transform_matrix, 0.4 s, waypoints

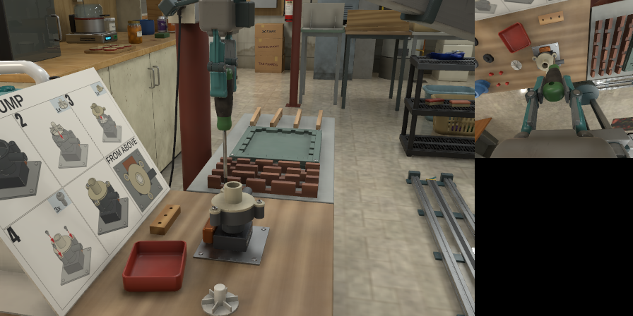R 850 347 268, 0 0 -100, -12 -99 0, 32. Base. Camera 678 1035 407, 20 -92 -35, -98 -21 0
matrix: 0.993 -0.115 -0.001 0.850 -0.115 -0.993 0.001 0.347 -0.001 -0.001 -1.000 0.268; gripper: 0.032
base: 0.000 0.000 0.000

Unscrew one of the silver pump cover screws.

matrix: 0.342 -0.940 0.000 0.850 -0.940 -0.342 0.002 0.346 -0.002 -0.001 -1.000 0.268; gripper: 0.000
